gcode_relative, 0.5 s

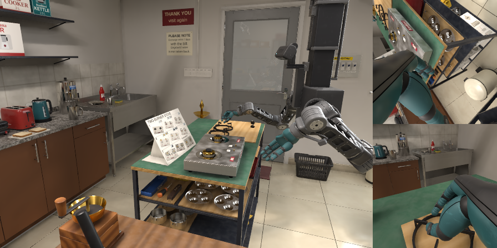R 547 -344 999, 61 22 -76, 56 -80 22, 7, tips 15 31 123, 16 62 124, 6 43 73, -10 40 65. L 346 642 1105, 71 28 -64, -3 92 38, 96, tips 15 12 123, 21 -106 124, 4 -106 125, -13 -107 122. Base. Camera 521 1617 1496, 16 -95 -26, -99 -16 0

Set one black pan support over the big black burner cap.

T1 G91 G1 X-45.5 Y-71.8 Z-25.4 A-5.9 B0.6 C-8.0 S12.9
T1 M100 (thumb) -1.4 -10.8 3.1
T1 M100 (index) -1.5 10.9 3.1
T1 M100 (middle) 0.0 0.1 3.2
T1 M100 (ring) 0.0 0.0 3.6
